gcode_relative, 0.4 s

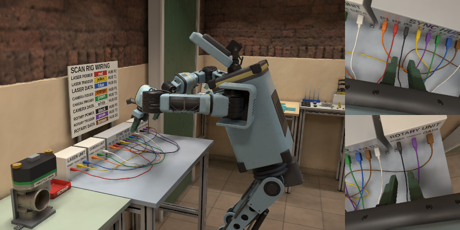R 606 -195 969, 42 0 -91, -1 -100 -1, 22. L 607 94 969, 42 0 -91, 0 -100 0, 22. Base. Camera -213 1634 1454, 35 -91 -23, -93 -36 1

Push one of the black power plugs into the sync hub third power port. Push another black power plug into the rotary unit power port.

M2
